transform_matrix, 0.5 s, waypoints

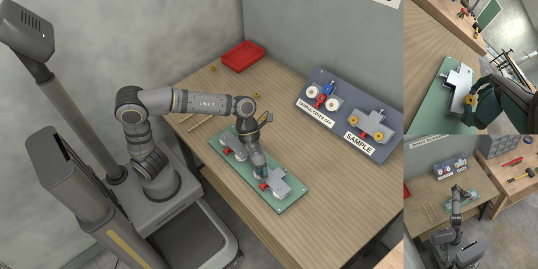R 315 -260 40, 0 -1 -100, -43 -90 1, 9, tips 11 24 91, 17 55 92, 6 38 52. Base. Camera -17 -661 891, 25 59 -77, 80 -57 -17
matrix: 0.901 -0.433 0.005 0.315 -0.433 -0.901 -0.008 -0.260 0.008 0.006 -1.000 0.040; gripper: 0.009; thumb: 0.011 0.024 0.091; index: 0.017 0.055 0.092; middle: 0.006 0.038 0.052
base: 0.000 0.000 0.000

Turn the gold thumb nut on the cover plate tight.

matrix: 0.897 -0.441 0.005 0.316 -0.441 -0.897 -0.006 -0.260 0.007 0.003 -1.000 0.040; gripper: 0.016; thumb: 0.011 0.019 0.091; index: 0.017 0.059 0.092
